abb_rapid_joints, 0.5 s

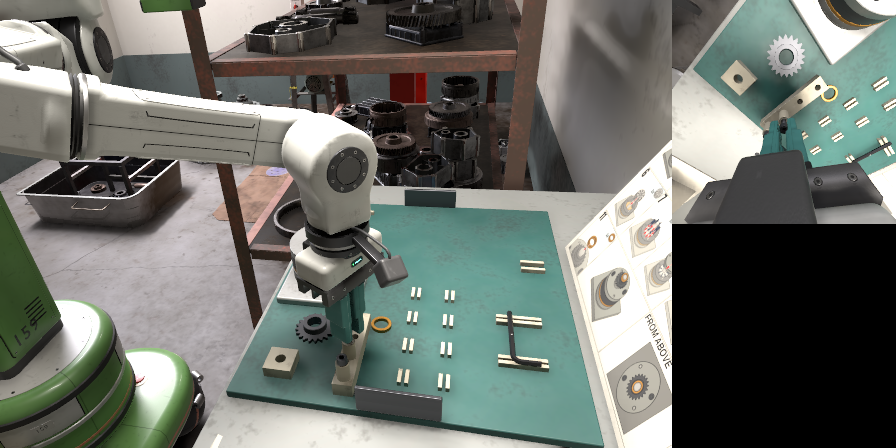R joints 72 99 -108 115 91 -69 -107, 777 -211 85, 0 0 -100, 52 85 0, 11. Torso joints 357. Base. Camera 893 -651 507, -22 83 -52, 97 21 -8
MoveAbsJ [72.0,99.0,-108.4,115.1,90.5,-69.3,-106.9], vmax, fine, tool0;
g_MoveTo 11.3;
Set_torso [356.5];
Set_base [0.0,0.0,0.0];

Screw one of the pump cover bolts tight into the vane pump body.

MoveAbsJ [72.8,103.3,-102.6,119.5,95.6,-72.5,-118.5], vmax, fine, tool0;
g_MoveTo 0.0;
Set_base [0.1,0.0,0.0];
